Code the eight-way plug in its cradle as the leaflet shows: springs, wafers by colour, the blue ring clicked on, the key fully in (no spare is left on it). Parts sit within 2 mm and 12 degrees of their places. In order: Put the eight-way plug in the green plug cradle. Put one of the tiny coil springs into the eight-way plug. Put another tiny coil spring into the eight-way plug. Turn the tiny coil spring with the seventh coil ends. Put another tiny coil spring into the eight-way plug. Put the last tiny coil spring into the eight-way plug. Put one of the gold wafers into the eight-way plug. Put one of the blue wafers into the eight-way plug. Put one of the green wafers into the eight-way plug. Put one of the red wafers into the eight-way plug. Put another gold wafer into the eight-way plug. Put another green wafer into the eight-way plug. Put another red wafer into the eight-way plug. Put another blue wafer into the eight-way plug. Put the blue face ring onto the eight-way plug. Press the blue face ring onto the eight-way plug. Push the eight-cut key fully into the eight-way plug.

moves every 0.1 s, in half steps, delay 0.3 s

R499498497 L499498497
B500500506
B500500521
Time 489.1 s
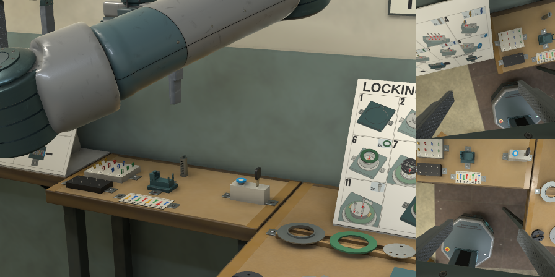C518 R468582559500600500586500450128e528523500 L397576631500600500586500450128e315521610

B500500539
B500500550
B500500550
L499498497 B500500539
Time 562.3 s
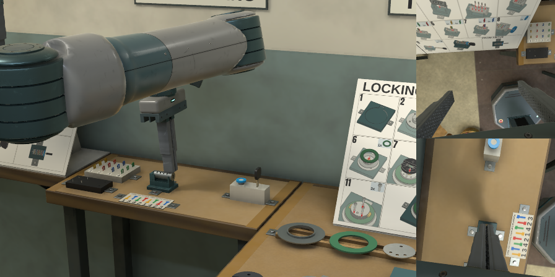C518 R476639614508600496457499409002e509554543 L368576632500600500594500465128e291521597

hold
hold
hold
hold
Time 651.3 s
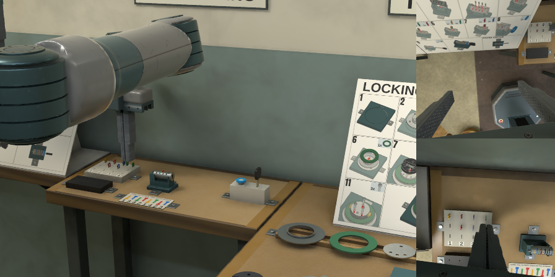C518 R449639637500600500584500445001e483557559 L368576632500600500594500465128e291521597

R538480460500636500500
R536486459500636500500
R536488459502636501500
R536490459502636501500
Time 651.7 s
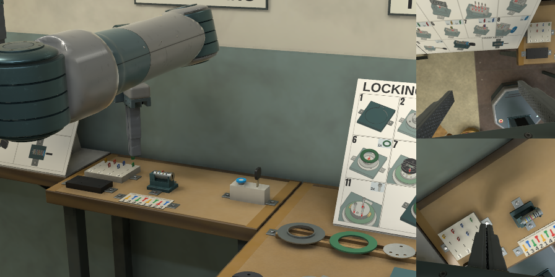C518 R455634632500600500522500403001e492551554 L368576632500600500594500465128e291520597

R537492457501638503500e541480474
R535496458499638502500
R535496458499638502500
R533498462499636502500
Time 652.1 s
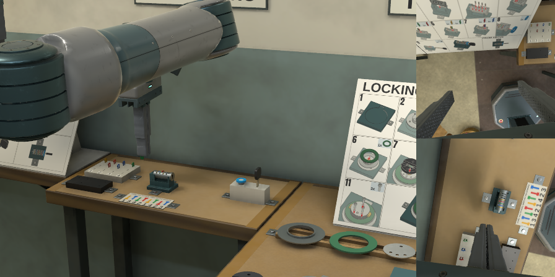C518 R461633625500600501447501415001e500547549 L368576632500600500594500465128e291520597

R532502464500634500500
R531504467500624500500
R526508469500610500500
R521512474500580500500
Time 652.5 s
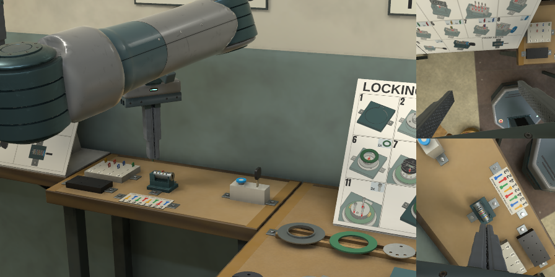C518 R467633619500600501402500478001e507544544 L368576632500600500594500465128e291521597

R517516479500552500500
R512512486
hold
hold
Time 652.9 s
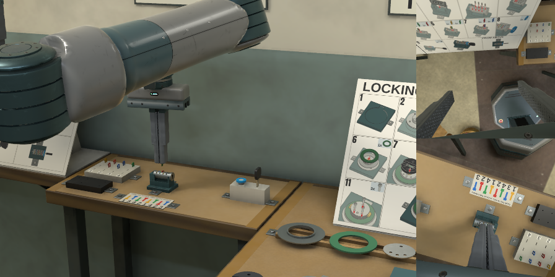C518 R471634614500600501407500536001e510544541 L368576632500600500594500465128e291521597

hold
R501504498500500500500
R501506498
R501508498
R500504500
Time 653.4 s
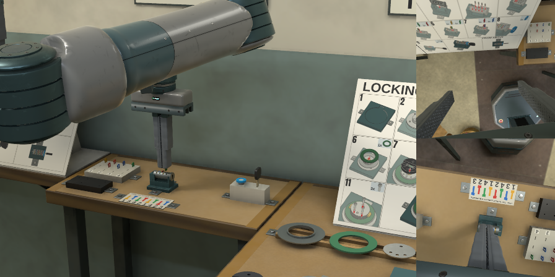C518 R472636613500600501410500543001e511544540 L368576632500600500594500465128e291521597

R497502501
R496502500e490500509
R496502500
R496500500
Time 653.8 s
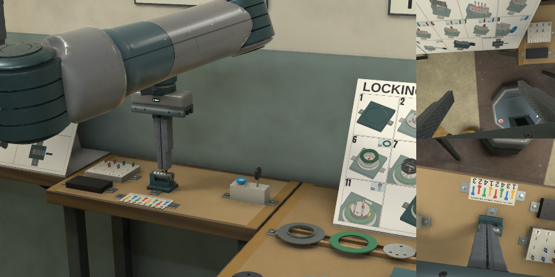C518 R472637613500600501410500543001e511545540 L368576632500600500594500465128e291521597

R498498499
R499500497
hold
hold
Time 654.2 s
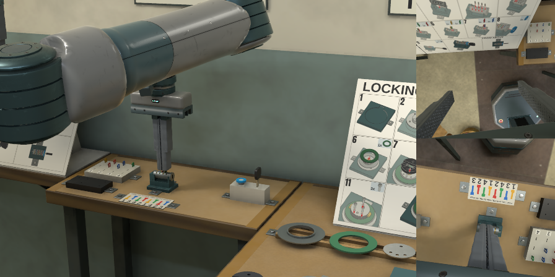C518 R472637613501600500410501543001e510544541 L368576632500600500594500465128e291521597

R500498496494500504500
R500498496486500507500
R499498497478500511500
R499498497476500512500
R499500497481500509500
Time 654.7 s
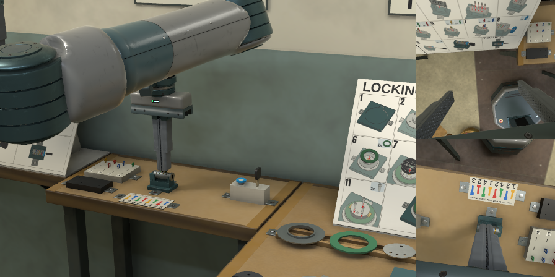C518 R472637613500600499410500543001e510545542 L368576632500600500594500465128e291521597

R499502497489500506500
R499504497502500501500
R498504495510500496500
R498504495519500491500
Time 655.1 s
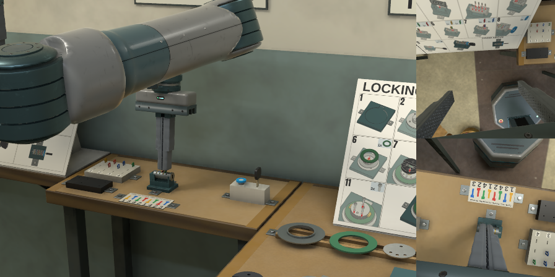C518 R472637614494599486410500543001e506548545 L368576632500600500594500465128e291521597

R498504495522500489500
R498504495
R498504495510500498500
hold
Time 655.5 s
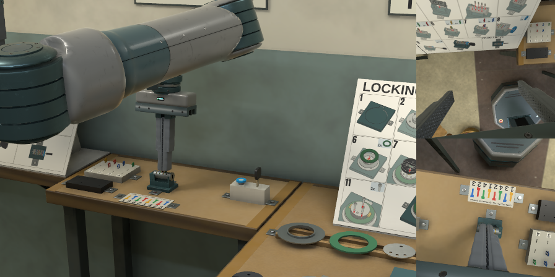C518 R472638613497600492410501543001e508546543 L368576632500600500594500465128e291521597

hold
hold
hold
R499498497497500501500
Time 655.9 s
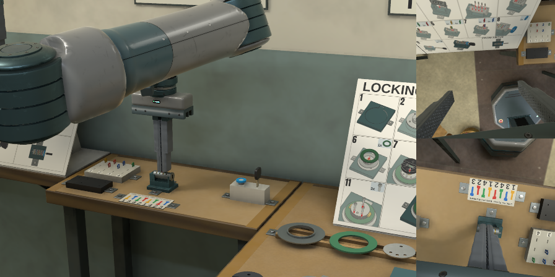C518 R472638613499600498410500543001e510546541 L368576632500600500594500465128e291521597

R499500497497500503512
hold
hold
hold
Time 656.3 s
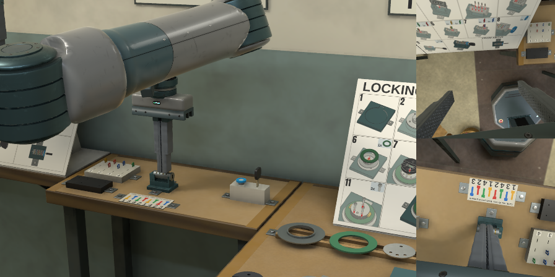C518 R472638613499600497410500543002e510546542 L368576632500600500594500465128e291521597

hold
R501492498
R497486501
R479480515
R457480532501500498500
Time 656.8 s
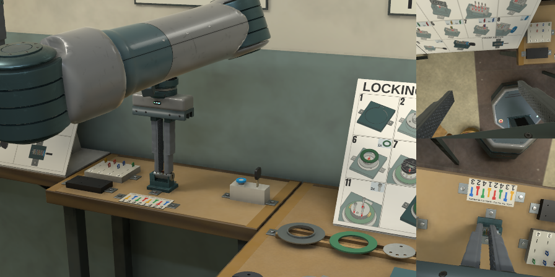C518 R472639613498600497410500543013e510546542 L368576632500600500594500465128e291521597

R429484553503500497500
R407490568
R395496576505500498500
R393502577505500498500
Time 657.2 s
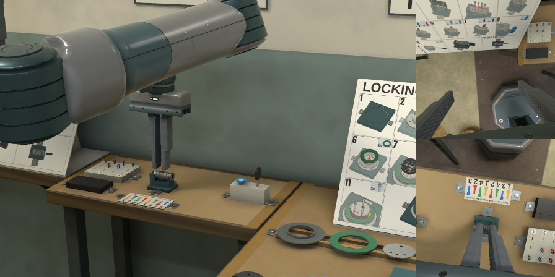C518 R469636615498600497410500543013e507545544 L368576632500600500594500465128e291521597

R393510575
R399518573
R417528561
R439534544
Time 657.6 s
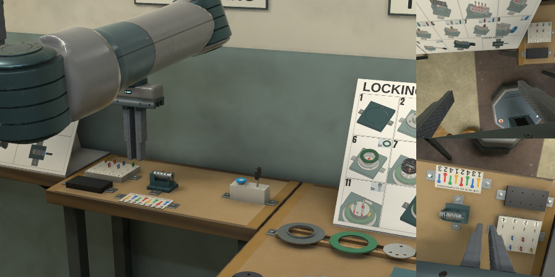C518 R451636629500600499410500543013e486548557 L368576632500600500594500465128e291521597

R466532525
R485524509
R497516501
R501510498
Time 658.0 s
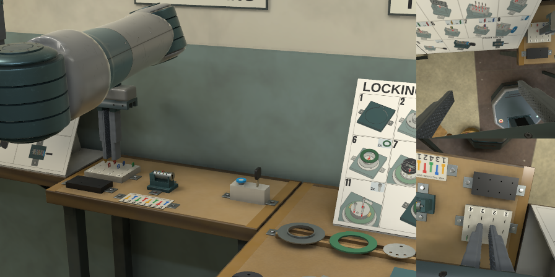C518 R437641640500600499410500543013e470555563 L368576632500600500594500465128e291520597

hold
hold
R502500496
R502498496502500501497
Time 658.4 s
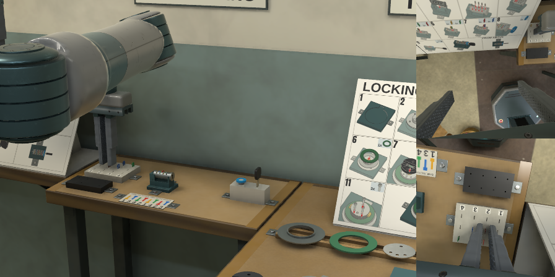C518 R436644641500600499410500543013e468557564 L368576632500600500594500465128e291520597

hold
R502498496500500500497
R502498496500500500497
hold
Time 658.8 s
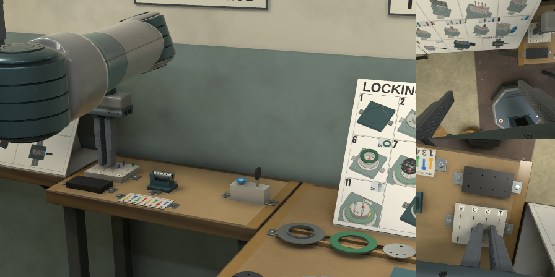C518 R436644641500600500410500543010e469557564 L368576632500600500594500465128e291520597

R502498496500500500497
hold
hold
hold
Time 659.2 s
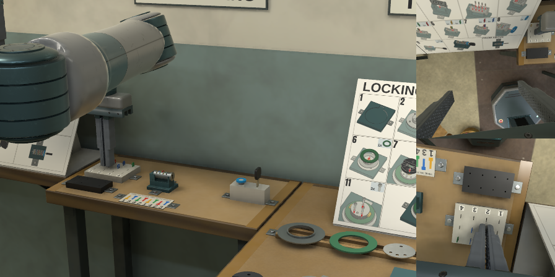C518 R436644641500600500410500543001e469557564 L368576632500600500594500465128e291521597

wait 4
R502488496
R504478495
R511464489
R524456479
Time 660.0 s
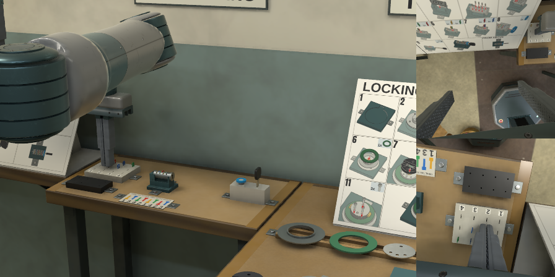C518 R436644641500600500410500543001e469557564 L368576632500600500594500465128e291521597

R546452463e560458479
R570454447
R588464433
R595474427
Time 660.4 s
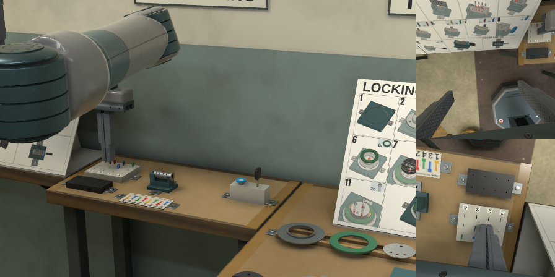C518 R438639639500600500410500543001e475552562 L368576632500600500594500465128e291521597

R598484426
R596492425
R596498425
R592506428
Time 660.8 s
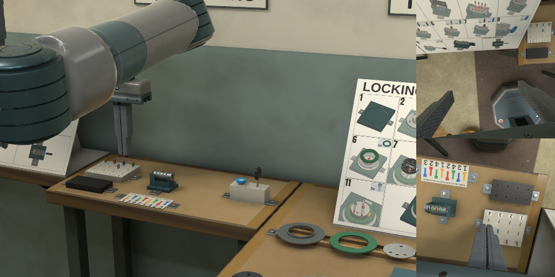C518 R452633629500600500410500543001e493545553 L368576632500600500594500465128e291521597

R576514441
R555518456
R532514474
R514508486
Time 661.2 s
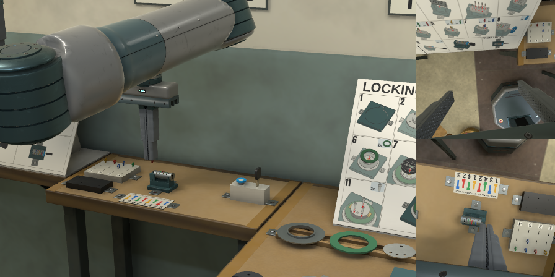C518 R468633617500600500410500543001e508543542 L368576632500600500594500465128e291521597

hold
hold
hold
R501502498
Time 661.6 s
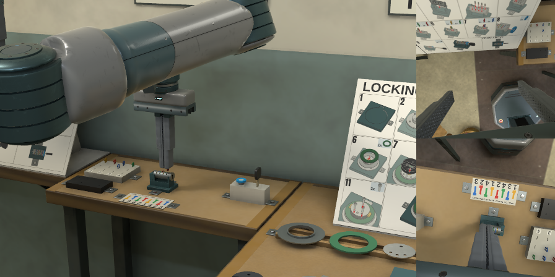C518 R474636613500600500410500543001e512544540 L368576632500600500594500465128e291521597

R501506498
hold
R499504497
R496502498
hold
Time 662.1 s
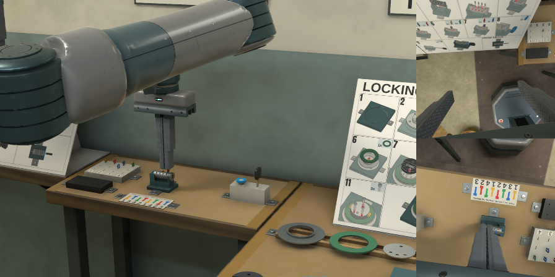C518 R474637613500600500410500543001e512545540 L368576632500600500594500465128e291521597

R494502500
R494502500
R496504498
R501504498
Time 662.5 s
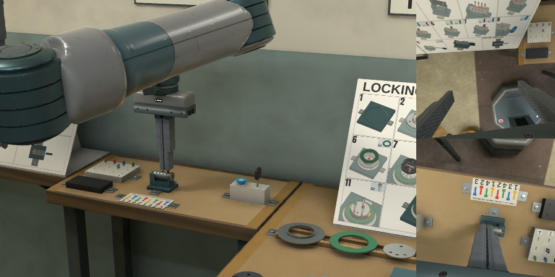C518 R473637613500600500410500543001e511545540 L368576632500600500594500465128e291521597

hold
hold
hold
R503498499508500497500
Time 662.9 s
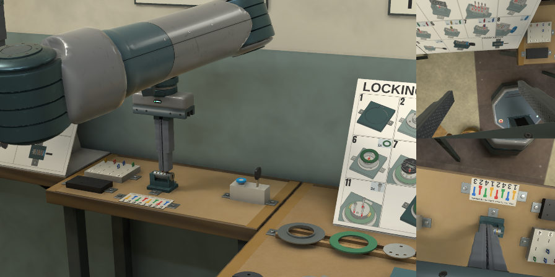C518 R473638613500600500410500543001e511545540 L368576632500600500594500465128e291521597

R503498499516500493500
R502500496522500489500e512482487
R502500496524500488500
R501502498519500491500
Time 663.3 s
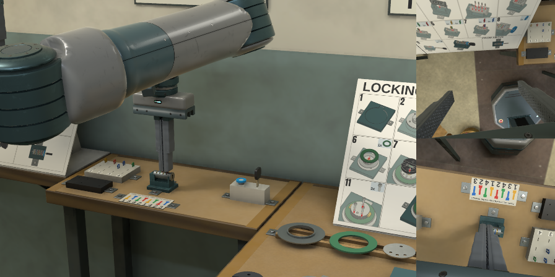C518 R473638613501600502410500543001e512544539 L368576632500600500594500465128e291521597

R501502498
R501504498499500502500
R501504498489500506500
R500502500481500509500
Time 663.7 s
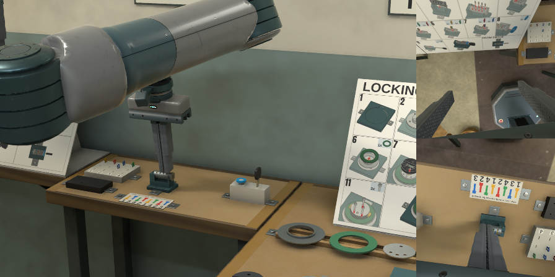C518 R473638613507599514410500543001e514541537 L368576632500600500594500465128e291521597

R500500500478500511500
hold
hold
hold
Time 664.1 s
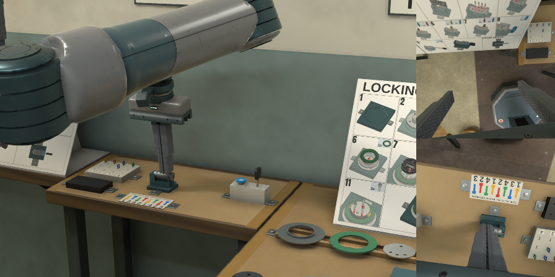C518 R473639613504600507410500543001e512543539 L368576632500600500594500465128e291521597

R499498497500500500500
hold
hold
hold
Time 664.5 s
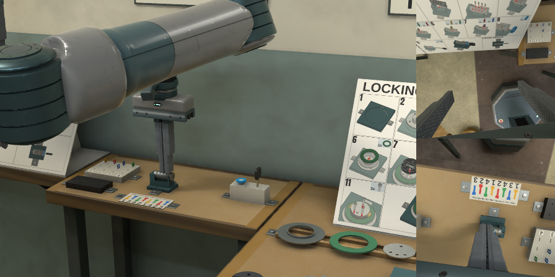C518 R473639613501600503410500543001e512544540 L368576632500600500594500465128e291521597

hold
R501500498
R502500496503500499512
R502502496
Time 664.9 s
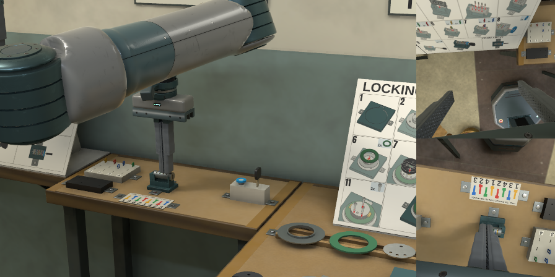C518 R473639613501600502410500543001e512544540 L368576632500600500594500465128e291521597

R502500496503500499500
hold
hold
R501492498
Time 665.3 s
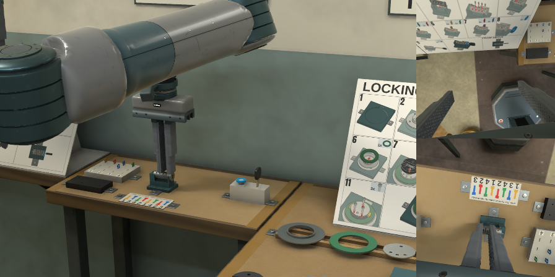C518 R473639613502600503410500543013e512544539 L368576632500600500594500465128e291521597

R498486499
R482480512
R461480527
R435482547497500501500
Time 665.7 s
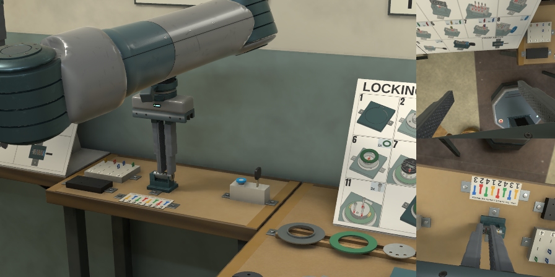C518 R473638613502600504410500543013e512544539 L368576632500600500594500465128e291521597

R418488562
R408496570495500502500
R405504573
R405512573497500501500
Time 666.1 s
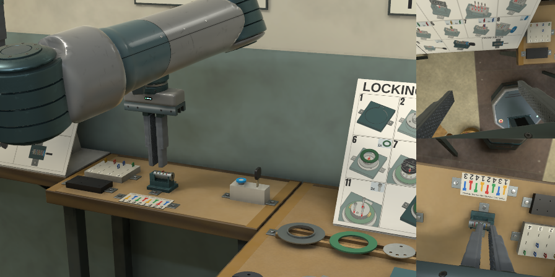C518 R465635620501600503410500543013e504544546 L368576632500600500594500465128e291521597

R410518567
R427528552
R448532537
R472530521502500501500
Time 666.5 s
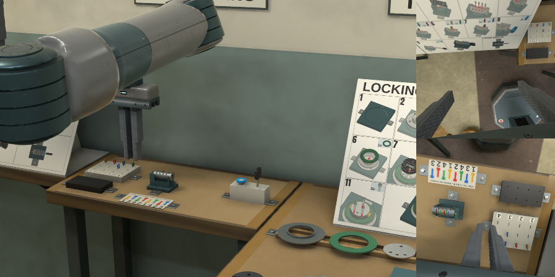C518 R449637632500600500410500543013e485549557 L368576632500600500594500465128e291521597

R490522509
R497516501
R501510498
hold
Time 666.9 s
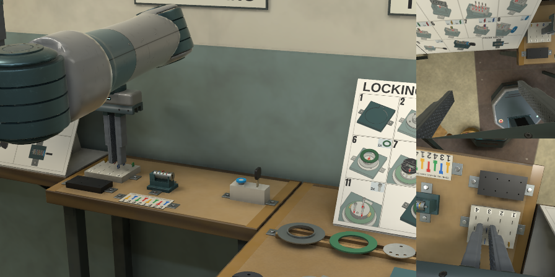C518 R443642638500600500410500543013e476554561 L368576632500600500594500465128e291521597

hold
hold
R502498496500500500497
hold
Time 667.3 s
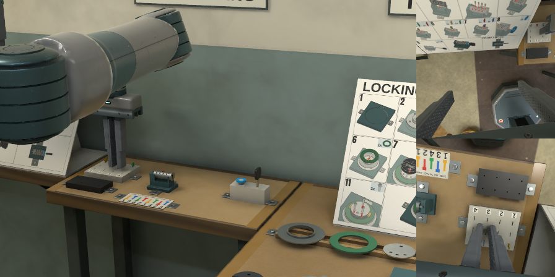C518 R442644638500600500410500543013e476555561 L368576632500600500594500465128e291521597

R502498496500500500497
hold
R501498498500500500497
hold
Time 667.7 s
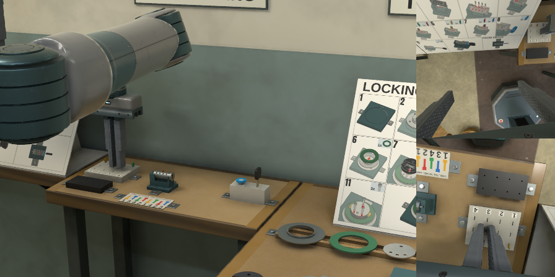C518 R442644638500600500410500543003e476555561 L368576632500600500594500465128e291521597

hold
hold
R502488496
R502480496500498500500
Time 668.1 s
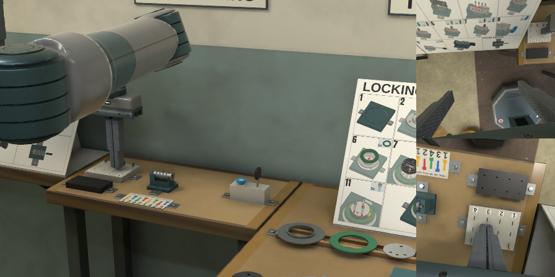C518 R442644638500600500410500543001e476555562 L368576632500600500594500465128e291521597

R505470493500488500500
R508466490500474500500
R518466483500446500500e522480489
R527468477500418500500e531478487
R540470471500392500500
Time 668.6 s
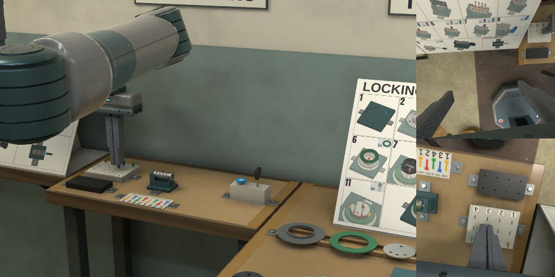C518 R443641638500600500408500540001e477553561 L368576632500600500594500465128e291521597

R546472467499376502500
R551478465499366502500
R552482463499362502500
R552486463500362500500
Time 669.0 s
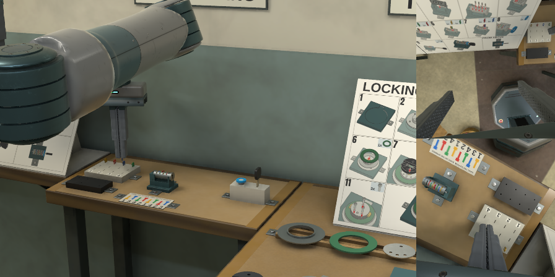C518 R447636634501600500400501493001e484549558 L368576632500600500594500465128e291521597

R552488463500362500500
R552490463500362500500
R551492465500362500500
R551496465500362500500
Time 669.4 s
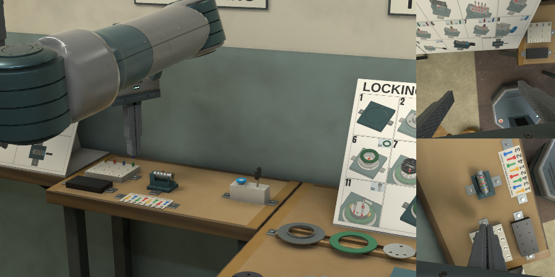C518 R456633629500600500434500425001e495548552 L368576632500600500594500465128e291521597

R551498465498362499500e539506473
R548500463498362499500e537506474
R545502464498364499500e535506473
R542506467500376500500e531506476
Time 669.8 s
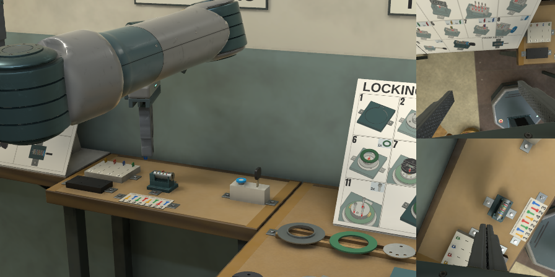C518 R464632623500600501508501400001e504549547 L368576632500600500594500465128e291521597

R536508471500392500500e529512477
R530512475500424500500e524512479
R524514478498452499500
R518514483
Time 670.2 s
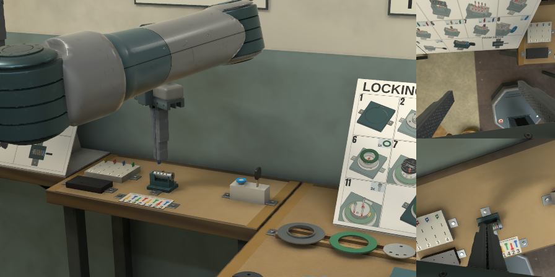C518 R472633618500600500574500433001e510549542 L368576632500600500594500465128e291521597

R508504492500490500500
hold
hold
hold
